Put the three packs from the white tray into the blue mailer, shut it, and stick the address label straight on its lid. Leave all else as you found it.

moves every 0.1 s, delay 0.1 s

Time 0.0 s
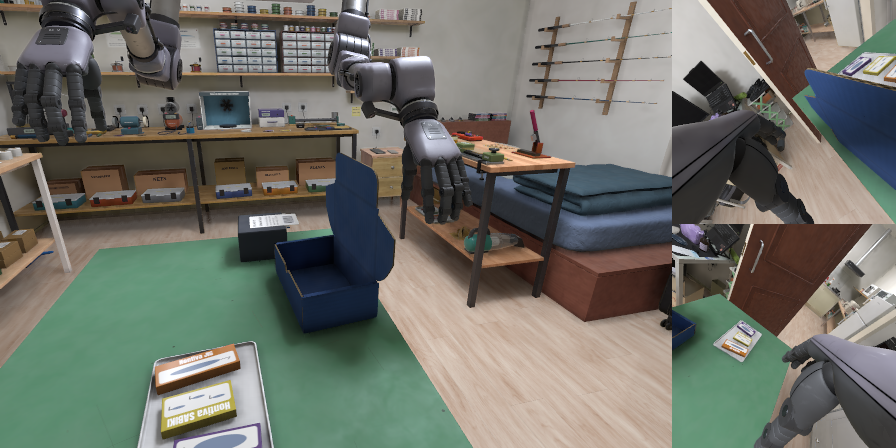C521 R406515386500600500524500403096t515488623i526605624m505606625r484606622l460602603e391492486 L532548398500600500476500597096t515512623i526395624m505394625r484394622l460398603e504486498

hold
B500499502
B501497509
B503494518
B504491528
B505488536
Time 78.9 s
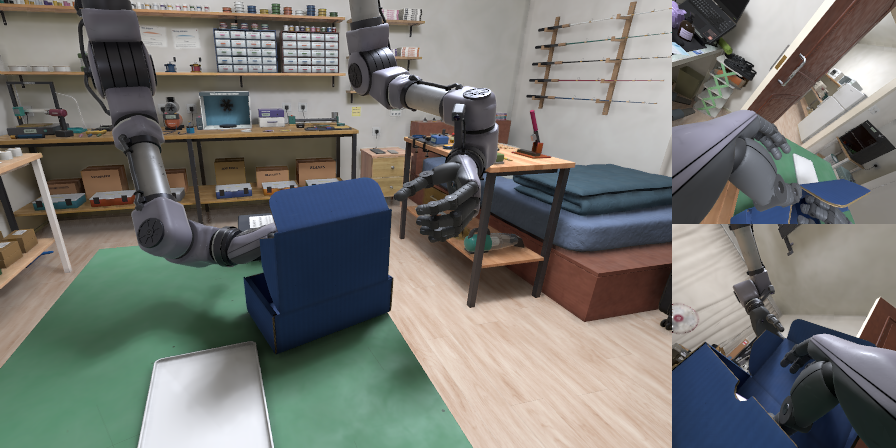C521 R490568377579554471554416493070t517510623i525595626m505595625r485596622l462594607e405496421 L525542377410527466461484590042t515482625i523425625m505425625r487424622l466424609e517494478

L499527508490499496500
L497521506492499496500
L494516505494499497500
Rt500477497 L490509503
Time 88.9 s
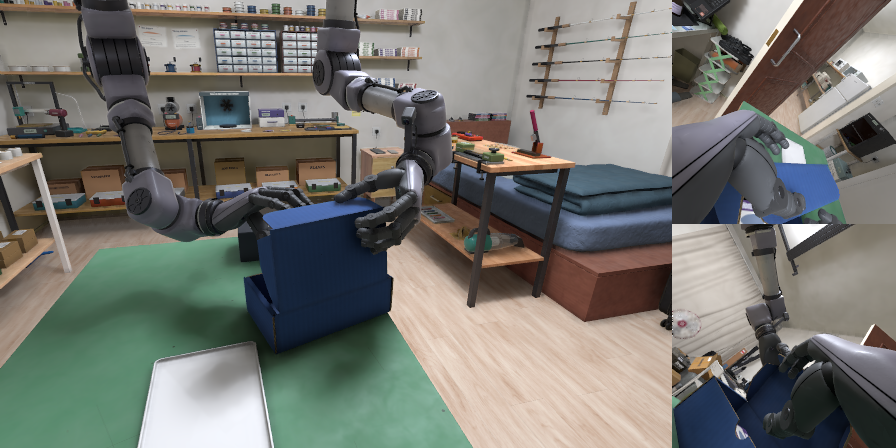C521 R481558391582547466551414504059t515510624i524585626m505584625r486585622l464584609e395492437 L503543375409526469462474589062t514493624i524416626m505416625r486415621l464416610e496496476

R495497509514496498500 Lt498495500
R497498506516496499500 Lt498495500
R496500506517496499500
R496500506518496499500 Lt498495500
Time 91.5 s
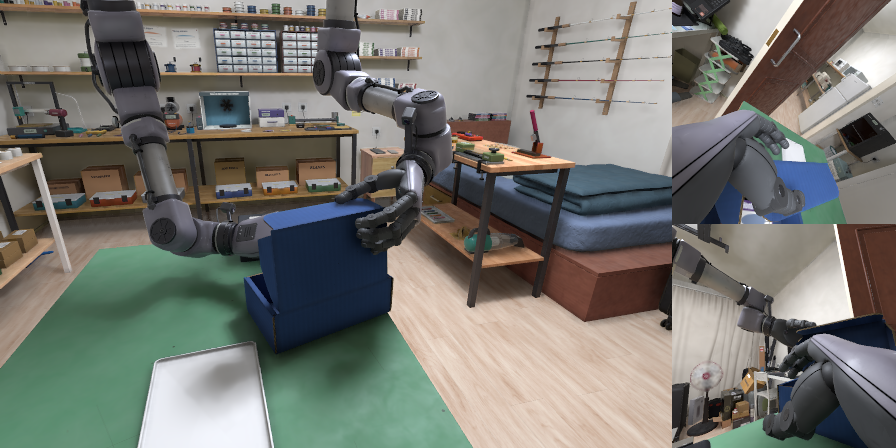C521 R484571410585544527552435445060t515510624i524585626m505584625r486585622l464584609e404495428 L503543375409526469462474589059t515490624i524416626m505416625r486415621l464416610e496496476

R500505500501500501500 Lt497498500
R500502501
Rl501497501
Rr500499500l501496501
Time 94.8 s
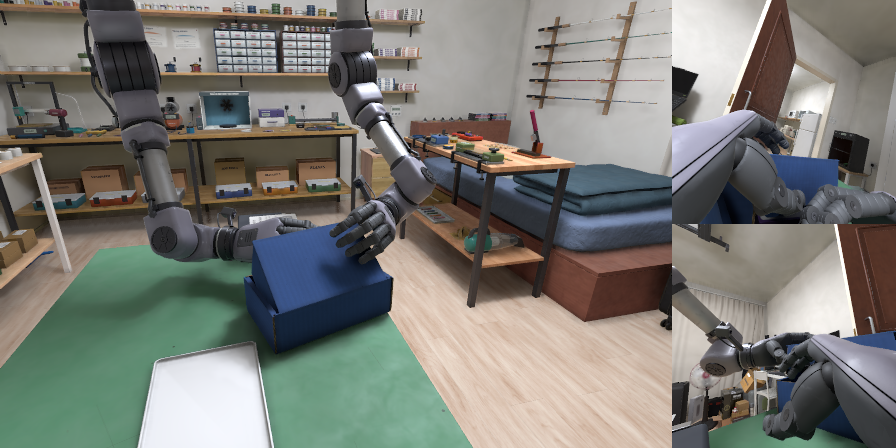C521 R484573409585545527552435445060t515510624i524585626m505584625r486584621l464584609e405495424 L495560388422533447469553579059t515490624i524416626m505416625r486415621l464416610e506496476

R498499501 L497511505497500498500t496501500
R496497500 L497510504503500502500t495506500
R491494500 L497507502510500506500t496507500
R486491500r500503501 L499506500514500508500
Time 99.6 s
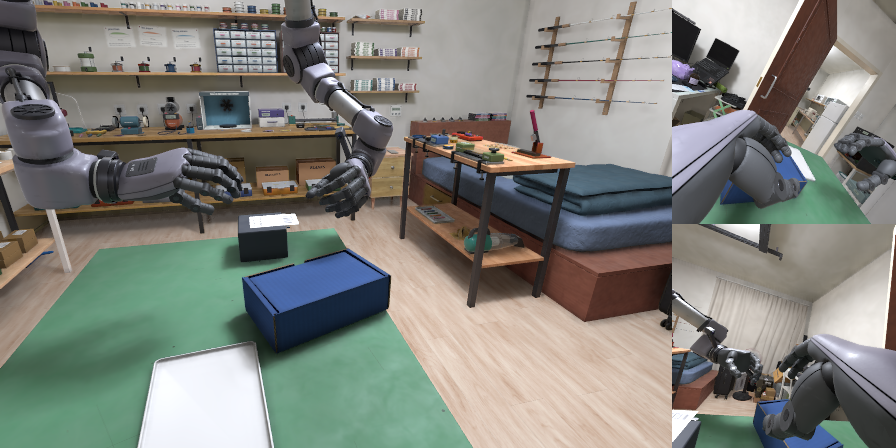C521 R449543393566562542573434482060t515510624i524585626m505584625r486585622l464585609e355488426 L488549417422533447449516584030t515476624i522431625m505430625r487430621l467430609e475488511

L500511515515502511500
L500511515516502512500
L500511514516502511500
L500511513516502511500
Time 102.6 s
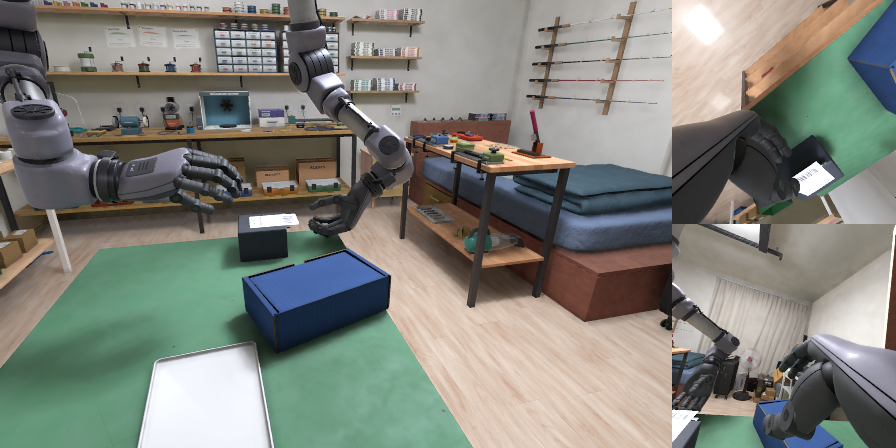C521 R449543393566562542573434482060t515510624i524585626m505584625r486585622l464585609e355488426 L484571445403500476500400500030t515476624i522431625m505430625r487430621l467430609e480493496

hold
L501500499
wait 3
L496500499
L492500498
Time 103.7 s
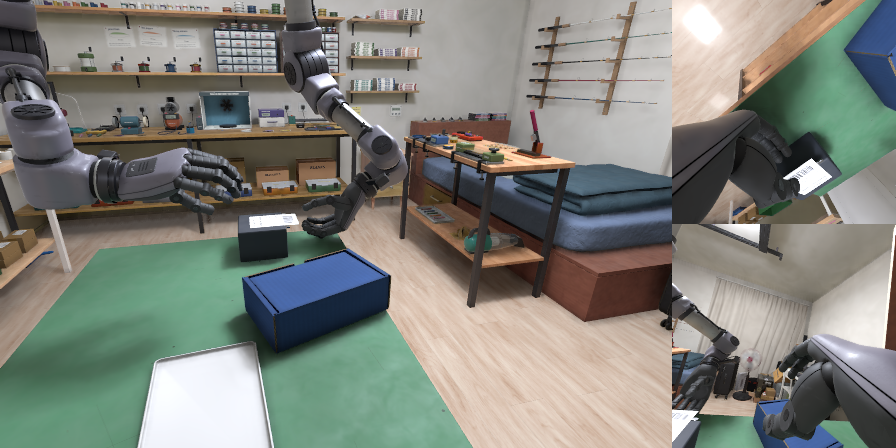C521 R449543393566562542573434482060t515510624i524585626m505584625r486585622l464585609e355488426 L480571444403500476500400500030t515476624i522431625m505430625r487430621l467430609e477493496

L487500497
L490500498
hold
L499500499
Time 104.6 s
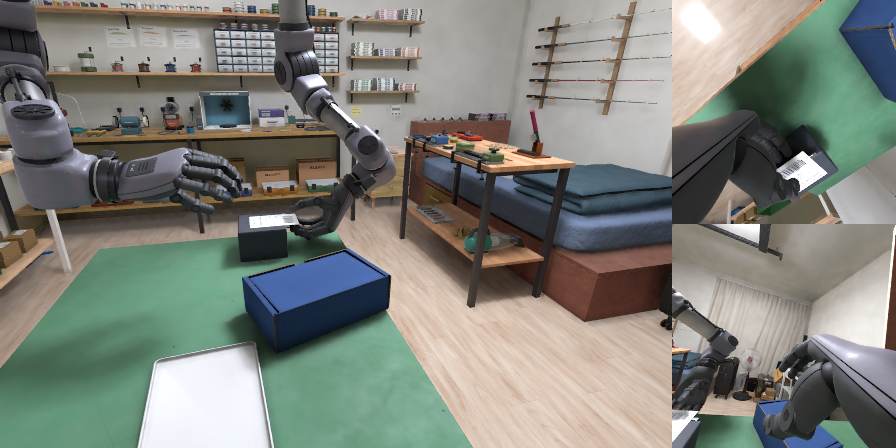C521 R449543393566562542573434482060t515510624i524585626m505584625r486585622l464585609e355488426 L474571442403500476500400500030t515476624i522431625m505431625r487430621l467430609e472494496

Lt500496500i499506500m500505500r500504500l501505500
Lt500496500i499506500m500505500r500504500l501505500
Li499506500m500505500r500504500l501505500
Lt500497501i499506500m500506500r500504500l501505500
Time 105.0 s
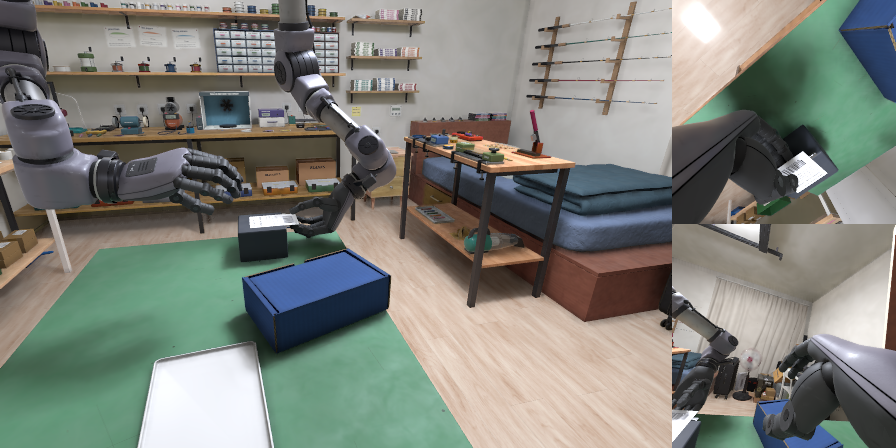C521 R449543393566562542573434482060t515510624i524585626m505584625r486585622l464585609e355488426 L474571442403500476500400500017t515470624i522439626m505438626r488436621l469437609e472494496

Lt500496501i499506500m500506500r500504500l501505500
Lt500495500i499506500m500506500r500504500l501505500
Lt500493500i499506500m500506500r500504500l501505500
Lt500493499m500505499r500505500l501505500
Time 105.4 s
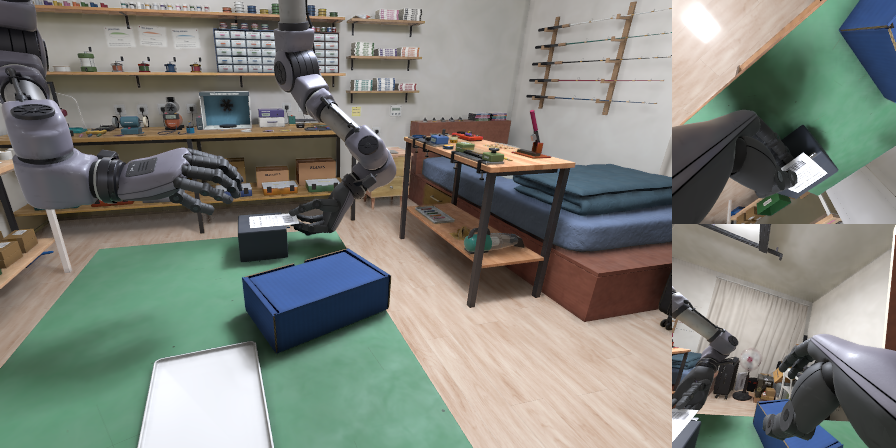C521 R449543393566562542573434482060t515510624i524585626m505584625r486585622l464585609e355488426 L474571442403500476500400500007t515467625i521446626m505445626r488440621l470443609e472494496

Lt500494499r500505500
Lt500498499i500503499r500505500l501503500
Lt500494498i500505498m500502499r501507500l501505500
Lt501490497i499507498m500503499r501507500
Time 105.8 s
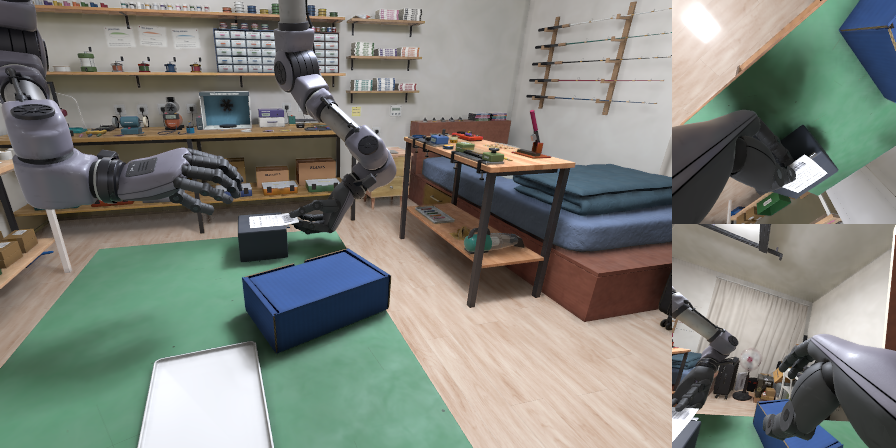C521 R449543393566562542573434482060t515510624i524585626m505584625r486585622l464585609e355488426 L474571442403500476500400500000t515462625i521449626m505448625r489447622l471448610e472494496

Lt501488496i499507498
hold
Lt501488496i499508497m500504498
Rt516508501i501509499m500504501r500501500
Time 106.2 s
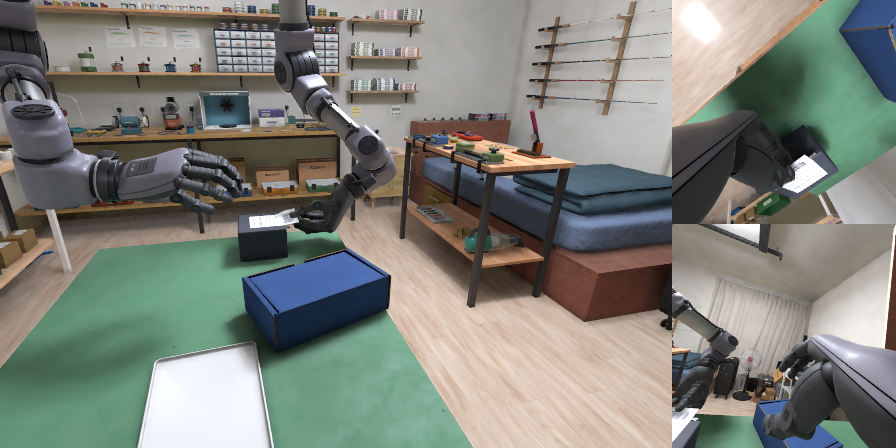C521 R449543393566562542573434482060t515510624i524585626m505584625r486585622l464585609e355488426 L474571442403500476500400500000t515461624i521450625m505449625r489453622l472452609e472494496

Rt542529495i502523496m500519501r499510500l499503499
Rt553553479i505543484m500544495r497531496l497514495
Rt537569461i505546475m500559479r495549484l495525488
Rt498569455i503530481m500546477r496542481l493530481
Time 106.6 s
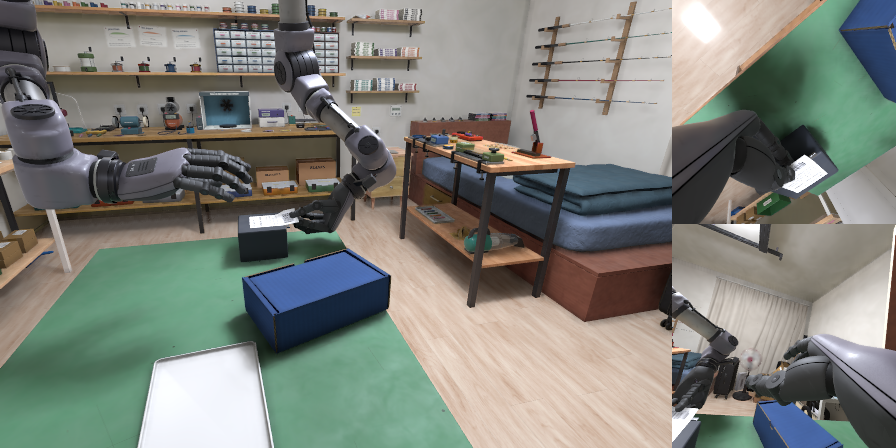C521 R449543393566562542573434482056t566546613i527619617m505617625r484606621l462594606e355488426 L474571442403500476500400500000t515461624i521450625m505450625r489453622l472452609e472494496

Rt483545469r498522486l495521484
Ri501506494m500508493r499510491
Ri500503496m500503497r499507493l499503496
R500501499i500502498l499503496 L500499500
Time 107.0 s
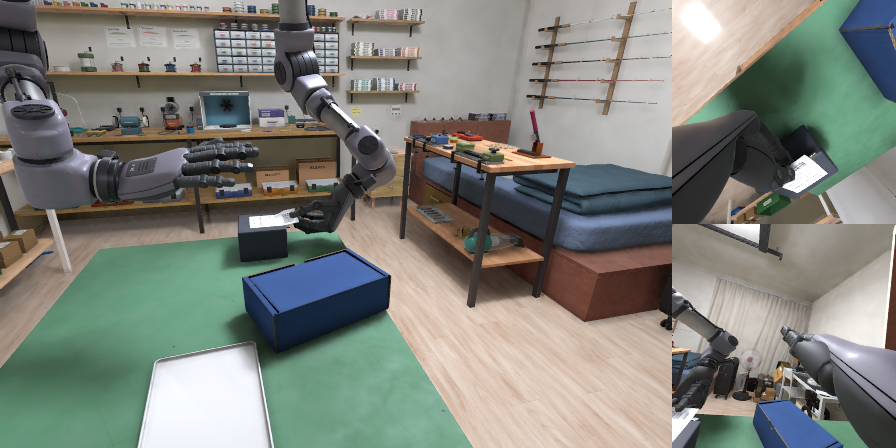C521 R449543393566562542573434482029t557603575i530641600m505653603r480641602l456619589e355488426 L474571442403500476500400500000t515461624i521450625m505450625r489453622l472452609e472494496

R501506493497498501500i500501498 L500496500
R501512486493495503500m500499500r500501499 L500491500501500499500
R502517479490492504500i500502497 L500483500501500497500
R503522474488491505500i500502497m500499500 L500476501501500495500
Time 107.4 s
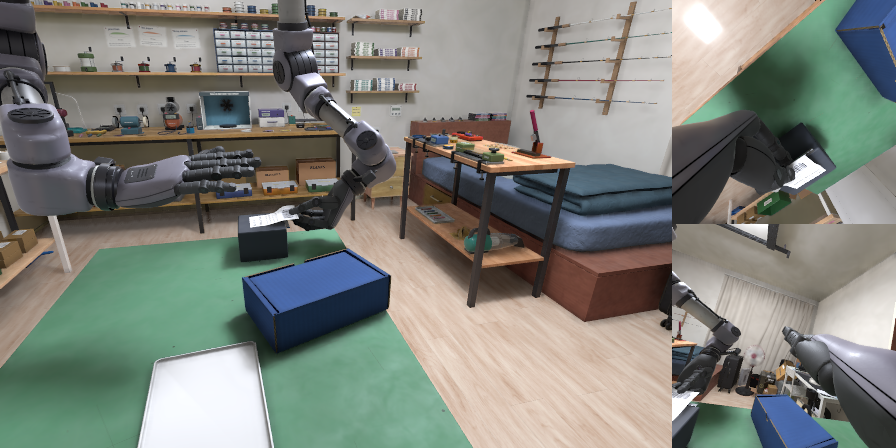C521 R449546389562567540576435491026t556604574i530641600m505650607r480645598l456622585e356489423 L474568442403501476499400499000t515461624i521451625m505449625r489453622l472452609e471493497

R504525472487490506500m500504494 L500471500502500492500
R504525472487489507500 L500468498502500490500
R503524474487490506500 L502471492502498491500
R503524474486490506500 L505477484502497493500
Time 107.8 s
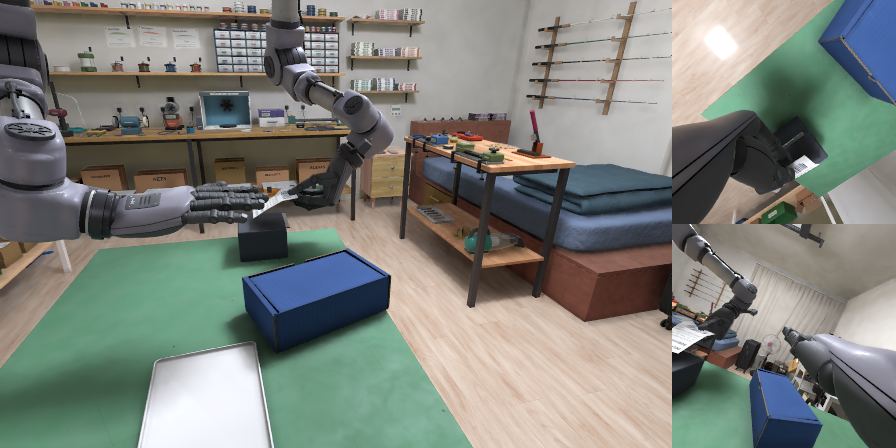C521 R451557377550579535580442514026t556604574i530641600m505650607r480645598l456622585e365494411 L474556442404515476486401497000t515461624i521451625m505449625r489453622l472452609e464490505

R504524475486489506500 L510486471502496496500
R505523475486489506500 L514493460501494498500
R504522476487489506500m500499500 L517499454500493499500t503488496i500505498
R503521479489490505500m500503496 L517501452500492499500
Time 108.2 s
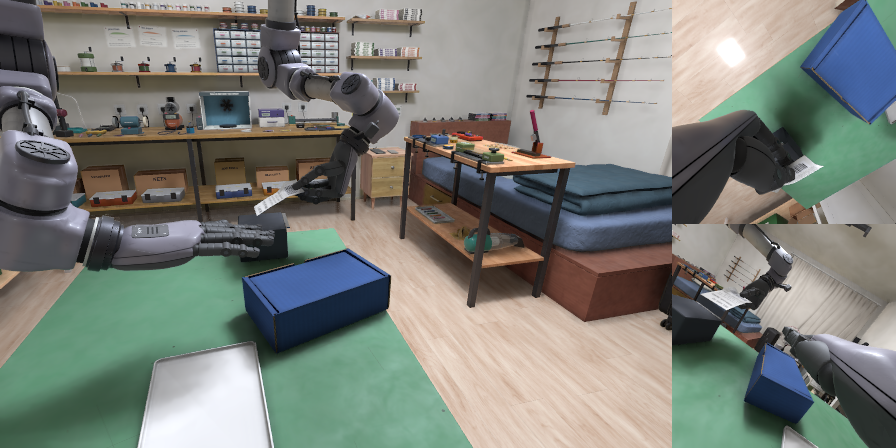C521 R452568366539588525580454538027t556604574i530641600m505650606r480645598l456622585e376496400 L479551428407521469480402493000t515461624i521451625m505449625r489453622l472452609e461492499

R502516482491492504500m500504495 L517501451500492499500
R502511487493494503500 L516501452500492499500
R501507494496496502500 L516503453500492499500
L517503452500492499500
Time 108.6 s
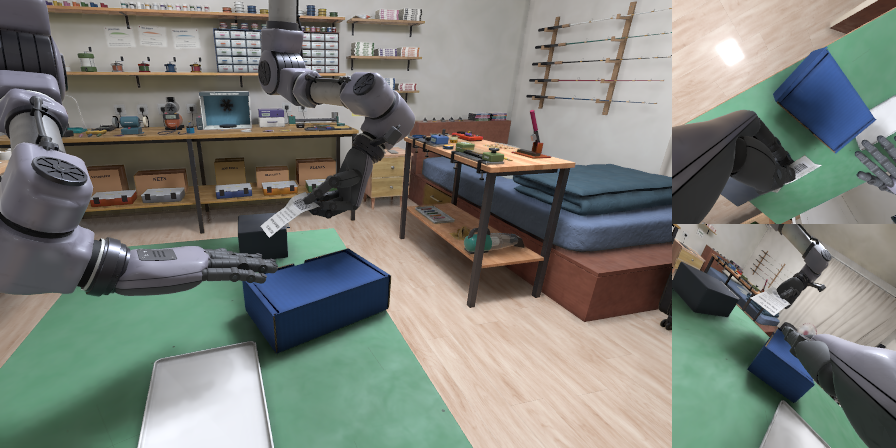C521 R453575359532593519577463552026t556604574i530641600m505650606r480645598l456622585e384496392 L486552407412522459480402491000t515461624i521451625m505449625r489453622l472452609e464496482

R500500499 L516503455500493499500
L514504460501493499500
L511504469501494499500
L508503479501496498500
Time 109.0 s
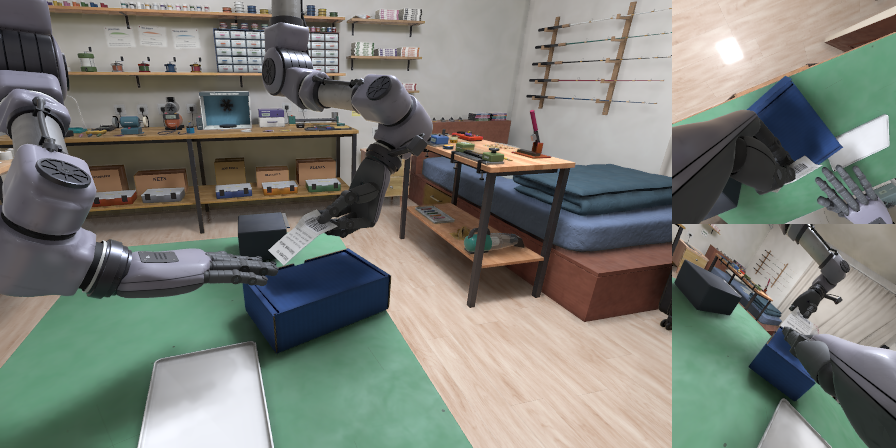C521 R453575359531593518577464553027t556604574i530641600m505650606r480645598l456622585e386496392 L493554388416523450481403488000t515461624i521451625m505449625r489453622l472452609e470496466

L503501490500497499500
L500500496
hold
hold
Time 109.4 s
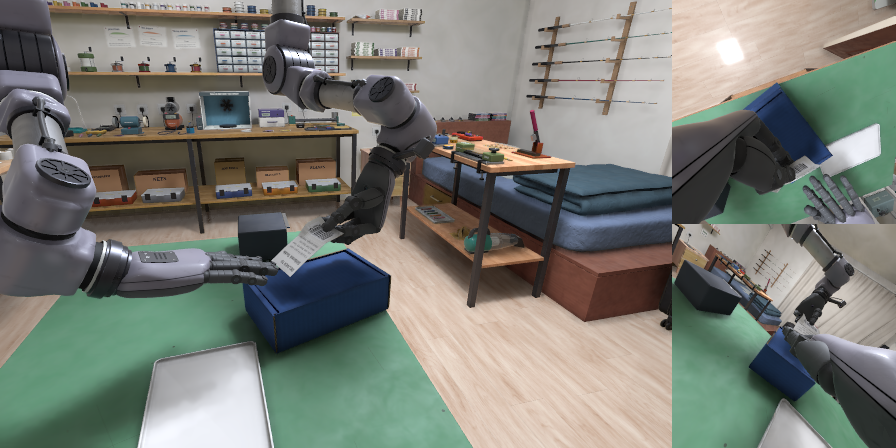C521 R453575359531593518577464553027t556604574i530641600m505650606r480645598l456622585e386496392 L495554383418524447480403487000t515461624i521451625m505449625r489453622l472452609e471496462

hold
L500500501
hold
R501500499 L500500501
L500500501
hold
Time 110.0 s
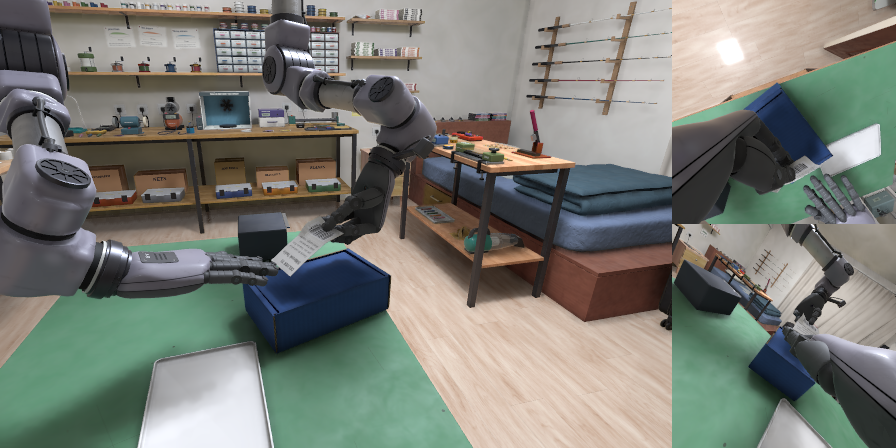C521 R453575358531593518577464553027t556604574i530641600m505650606r480645598l456622585e386496391 L495554384419524447480403487000t515461624i521451625m505449625r489453622l472452609e471496462

hold
R502501502 L500504500501500499500
R505502504 L500507500
R508503506 L499510500502500499500
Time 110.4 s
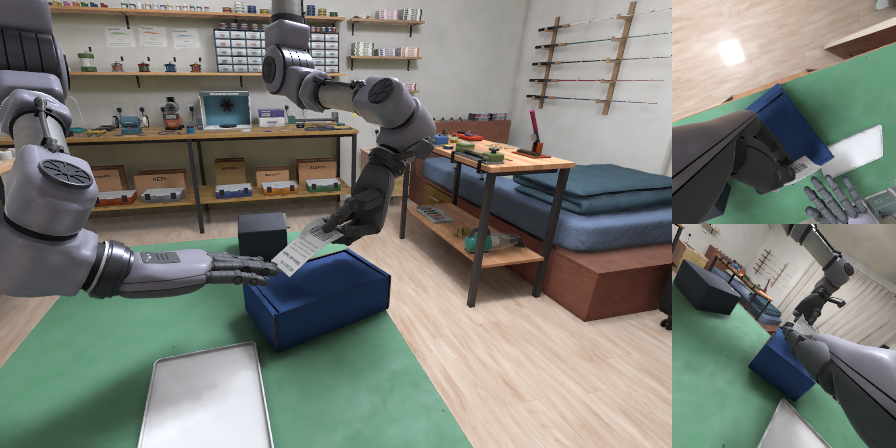C521 R453575359531593518577464553027t556604574i530641600m505650606r480645598l456622585e386496392 L495555384419525447479403486000t515461624i521451625m505449625r489453622l472452609e471496462

R509504506 L500512501502500498500
R510504507 L500512500501500498500
R510505507 L500510500501500498500
R510507507 L500507500
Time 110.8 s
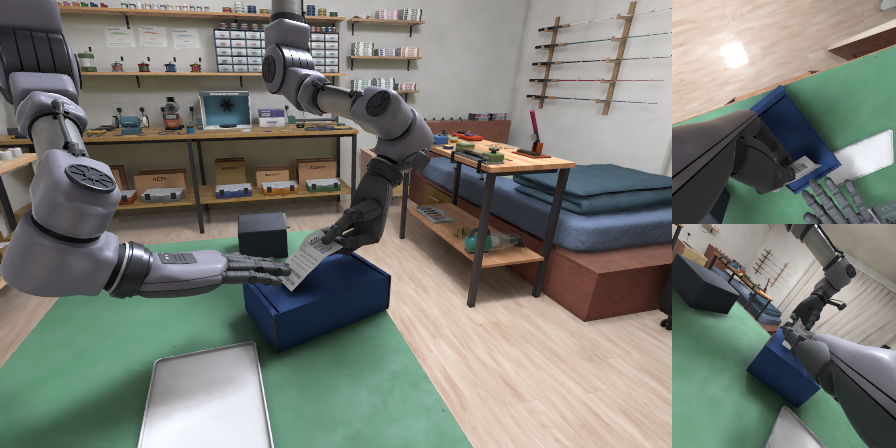C521 R457577362531593518577464553027t556604574i530641600m505650606r480645598l456622585e389496393 L494560384419528448477404485000t515461624i521451625m505449625r489453622l472452609e471495460

R509509506 L499504500501499499500
R507512505
R504515503
R503515501
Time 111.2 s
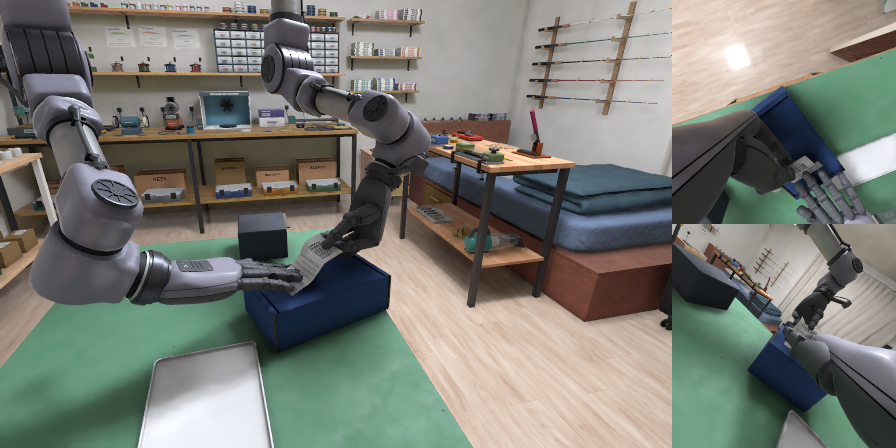C521 R461582364531593518577464553027t556604574i530641600m505650606r480645598l456622585e394495392 L494562384420529448476404483000t515461624i521451625m505449625r489453622l472452609e470495460

R501514500m500502497
R500511500i500501498m500502498
R499509500i500501498m500501498r500500499
R499507500i500500499
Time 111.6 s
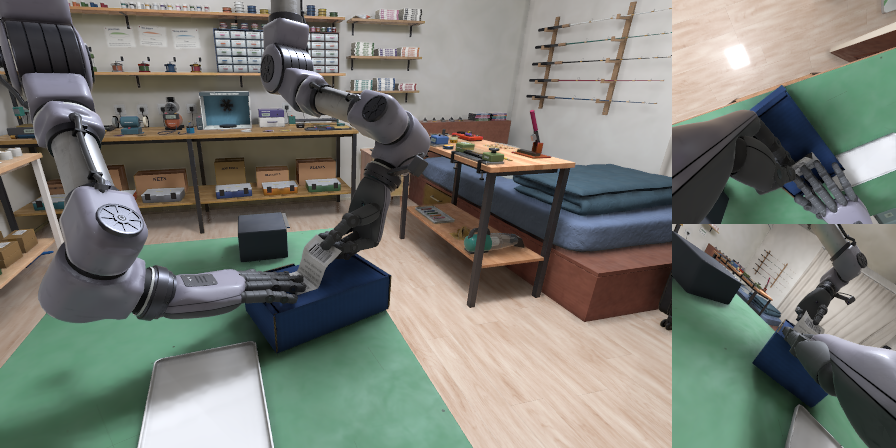C521 R462586364533592519576462552030t556604574i530643597m505655601r480646597l456622585e398494387 L494562384420529448476404483000t515462624i521451625m505449625r489453622l472452609e470495460

R499506500i500497503m500500499r500499501
R499505500498500503500i500497503m500499500
R498505500i500499500m500499500
Ri500496503m500499500r500498503 Lt502487496i500504499m500505498
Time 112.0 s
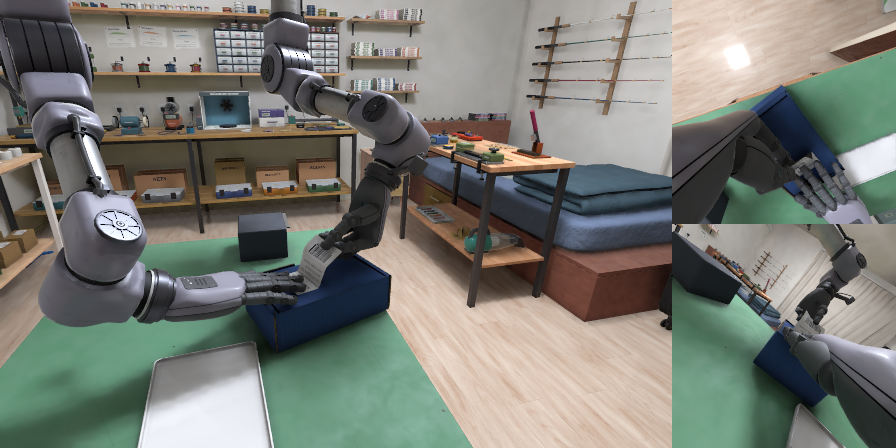C521 R462586364533592520576461552031t556604574i530644596m505655600r480646595l456622585e399493385 L494562384420529448476404483000t515462624i521451625m505449625r489453622l472452609e470495460

Ri500499499m500499500r500497503
Ri500496502m500499499r500497504 Lt502490497i500503499m500504498
R498501500i500499498m500500498 L499500500t501497499i500502499m500502499
R499495501m500501497r500497504 L498500499t500501500i500501500m500500499
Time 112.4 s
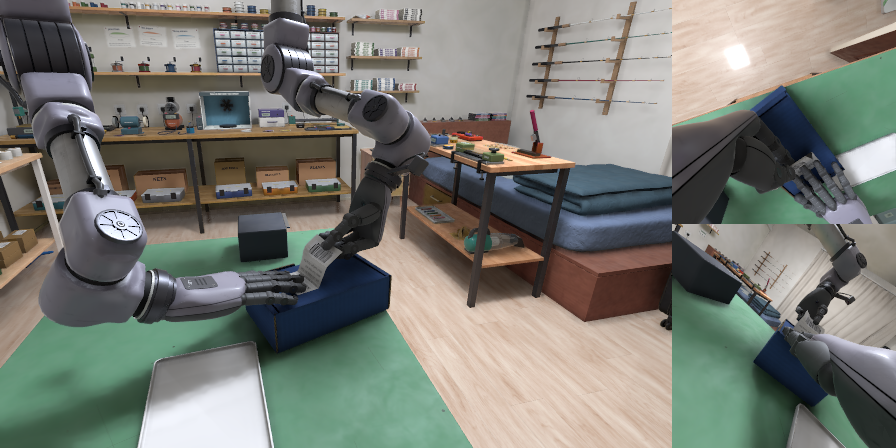C521 R462586364533592520576462552031t556604574i530644595m505656599r480646596l456622585e399493385 L494562384420529448476404483000t515461625i521449626m505449626r489453622l472452609e470495460

R501489502i500500497m500500497r500496504 L496500498t500501500i500501500r500499500l500499500
R504486504i500500501m500498503 L496500498t500501500i500499500m500499500r500498500l500498500
R509489506i500500502m500499503r500501499 L497500498t500501500m500499500
R511496507i500499504m500500502r500502497 L498500499t500503500i500496501m500497500r500496500l499496500
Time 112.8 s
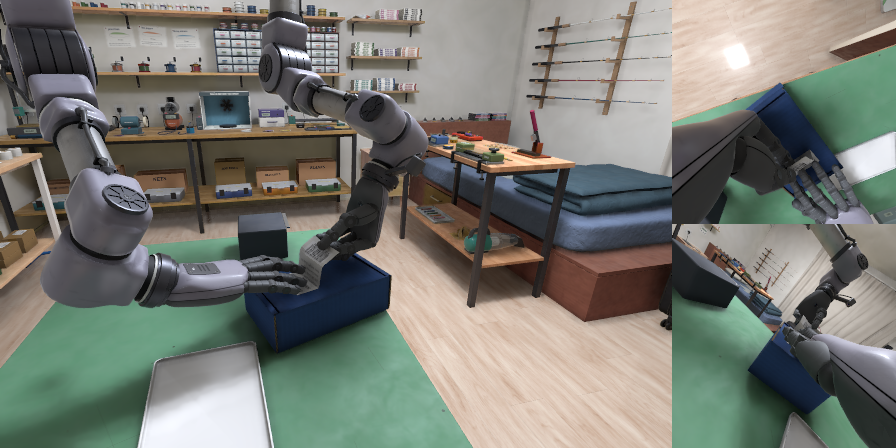C521 R463582365531593518577464553030t556604574i530644594m505655599r480642600l456622585e396495392 L493562383420529448476404483000t515464625i521451625m505448625r489452621l472451609e469495459

R510504506i500498504m500499503r500502498 Lt500506499i501490501m500493500r499492500l498492500
R508510505i500500501 Lt500506498i502481500m500492500r499490500l498488500
R506514503m500498503 Lt500504498i502483498r499492500l498491500
R502515501 Li502481499r499494500
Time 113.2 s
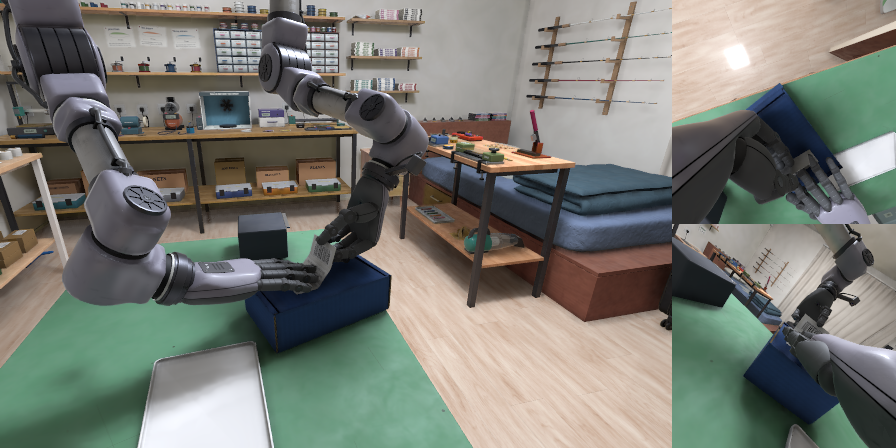C521 R466583367532593518577464553030t556604574i530642598m505656599r480645597l456622585e399494392 L493561383420529448476404483012t515471625i521447624m505442625r488445621l470443609e469495459

R500514500m500495505 Lt501498500i500495501
R499512501r500500499 Lt501493499i500504501m500505498l500499500
R499509501m500491510r500498502 Lt501489499i499510501m500506498
Ri500497503m500494508 Lt501488498i499511499m500503499
